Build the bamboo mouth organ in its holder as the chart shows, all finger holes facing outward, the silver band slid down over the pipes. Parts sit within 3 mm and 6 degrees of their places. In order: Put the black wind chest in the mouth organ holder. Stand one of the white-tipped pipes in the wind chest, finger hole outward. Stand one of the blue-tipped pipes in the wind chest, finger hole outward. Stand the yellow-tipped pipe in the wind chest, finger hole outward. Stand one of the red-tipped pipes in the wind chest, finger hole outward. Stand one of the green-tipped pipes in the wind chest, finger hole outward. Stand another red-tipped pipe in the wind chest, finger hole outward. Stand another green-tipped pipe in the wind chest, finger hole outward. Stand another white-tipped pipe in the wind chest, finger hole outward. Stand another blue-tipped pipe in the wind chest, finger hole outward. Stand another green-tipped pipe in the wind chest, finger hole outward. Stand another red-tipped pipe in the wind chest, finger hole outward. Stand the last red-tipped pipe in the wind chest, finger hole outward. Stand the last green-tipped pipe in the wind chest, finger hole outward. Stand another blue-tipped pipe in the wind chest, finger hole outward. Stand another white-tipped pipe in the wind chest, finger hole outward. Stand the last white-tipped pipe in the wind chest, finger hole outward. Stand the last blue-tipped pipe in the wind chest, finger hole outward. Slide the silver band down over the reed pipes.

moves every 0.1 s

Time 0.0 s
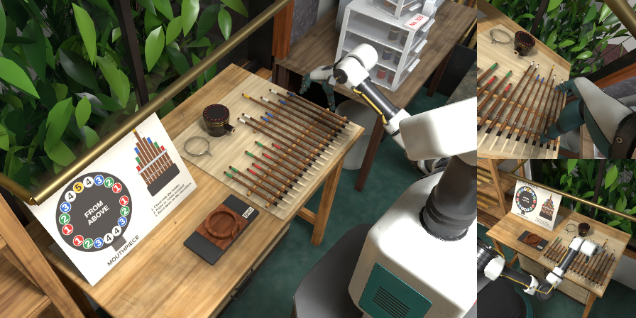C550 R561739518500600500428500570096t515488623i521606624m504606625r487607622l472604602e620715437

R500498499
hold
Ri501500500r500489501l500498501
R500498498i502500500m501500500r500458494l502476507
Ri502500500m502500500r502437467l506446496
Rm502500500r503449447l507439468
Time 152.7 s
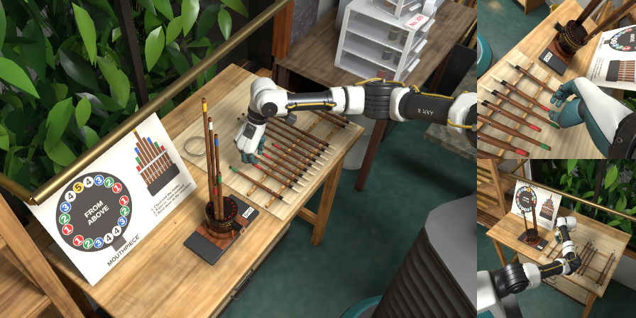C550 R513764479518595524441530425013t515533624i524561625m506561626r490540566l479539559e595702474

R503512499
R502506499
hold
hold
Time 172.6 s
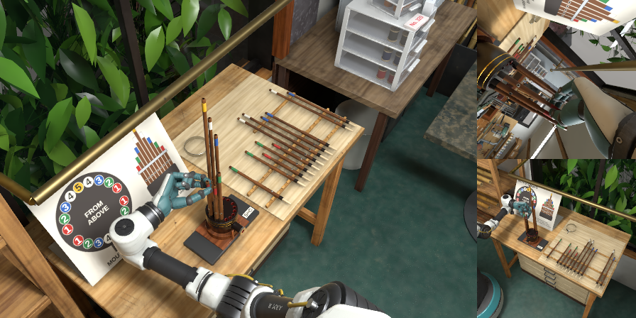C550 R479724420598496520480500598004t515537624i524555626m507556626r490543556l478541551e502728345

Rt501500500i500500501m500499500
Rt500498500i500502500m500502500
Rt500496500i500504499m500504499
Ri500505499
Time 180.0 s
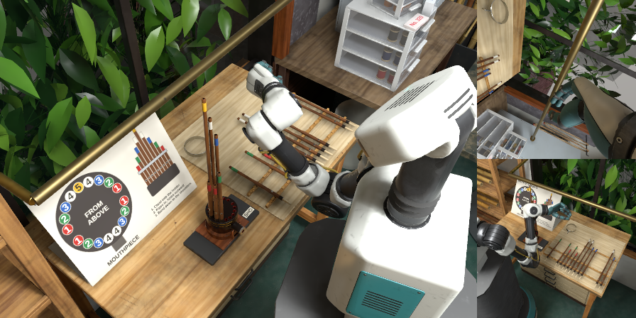C550 R522691484545531584411505546014t515532624i523561625m507561626r490540566l478539559e560737422

hold
hold
hold
hold
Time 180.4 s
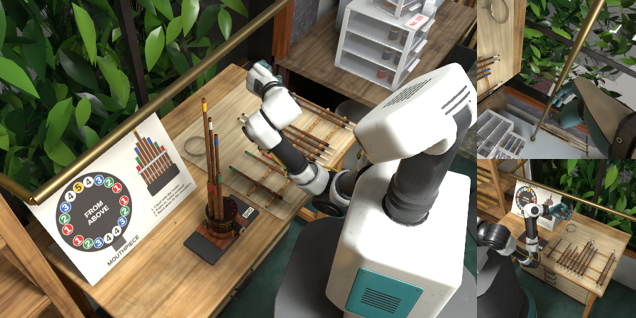C550 R521691485545531584411505545014t515532624i523561625m507561626r490540566l478539559e560737423

hold
R495505502497497498500
R488512506493494497500
R482520509490491495500
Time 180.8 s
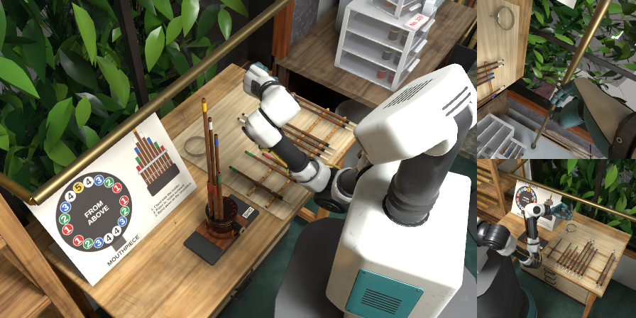C550 R518695487541535584409511540014t515532624i523561625m507561626r490540566l478539559e562736425

R478524511487488494500
R475527512485487493500
R475527512484486493500
R477527510484486493500
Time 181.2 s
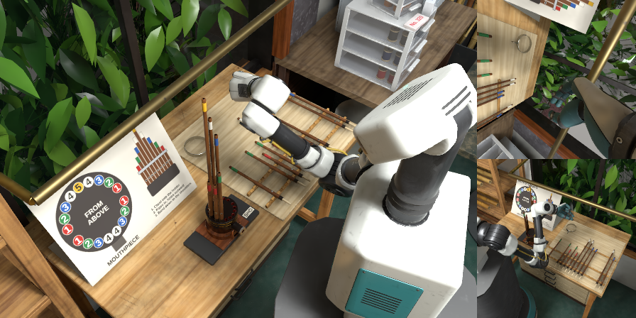C550 R507707492530549582405527518014t515532624i523561625m507561626r490540566l478539559e566731434

R479527510484486493500
R481526509484486494500
R483524508483487494500
R486523507483487495500
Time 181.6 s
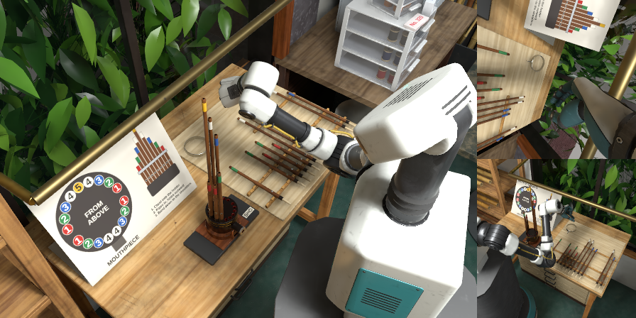C550 R500720496521566573408538492014t515532624i523561625m507561626r490540566l478539559e569725444

R488523507482486495500
R492522507482486496500
R495522506482487497500
R499522504482487498500
